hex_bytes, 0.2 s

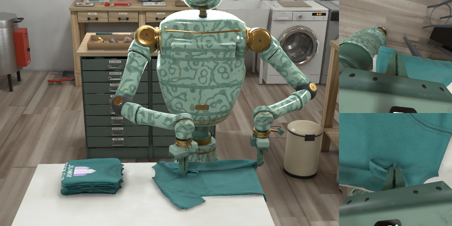R 61 984 1753, 0 100 1, -83 1 -56, 4. L 392 989 1846, 1 100 0, -1 0 -100, 3. Base. Camera 1803, 0 38 92, 100 -1 0

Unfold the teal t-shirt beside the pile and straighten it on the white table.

7A57DC7027FF7FF73AFDF800800800800800800FFF800800800
